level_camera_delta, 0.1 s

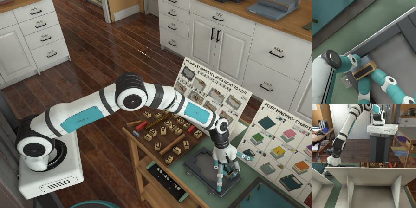R 273 1019 637, 27 91 -31, -60 41 69, 23, tips 0 -20 147, 112 -36 130, 11 16 147, -11 16 146, -108 -35 133. Base. Camera 1057, -3 68 73, 100 5 0

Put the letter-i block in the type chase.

R502501498500500500501t500500500m500500500r499500500l496499496 B500500500
